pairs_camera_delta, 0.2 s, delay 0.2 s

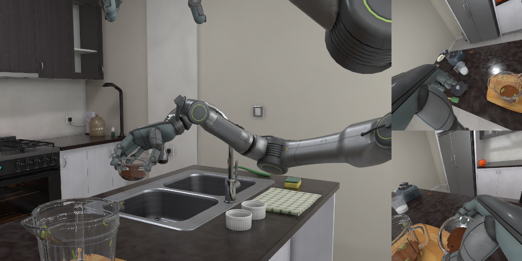R -171 92 1034, -25 78 -57, -95 -9 29, 80, tips 18 11 148, 25 111 150, 4 107 149, -15 105 145, -33 107 130. L -61 -182 581, 0 99 11, 98 -3 22, 114, tips 18 13 147, 25 -124 148, 5 -124 149, -15 -125 145, -33 -123 122. Camera 466, 0 -99 -11

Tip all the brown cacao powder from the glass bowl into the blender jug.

R: position x=-26 y=-22 z=-75 rotation rx=+3.1 ry=-12.3 rz=+1.2 grip=-15 thumb thumb_x=+0 thumb_y=+18 thumb_z=-1 index index_x=+0 index_y=-5 index_z=+1 middle middle_x=+1 middle_y=-12 middle_z=-1 ring ring_x=+0 ring_y=-1 ring_z=+0 little little_x=+0 little_y=+0 little_z=+0 | L: position x=+0 y=+0 z=+0 rotation rx=+0.1 ry=+0.0 rz=+0.1
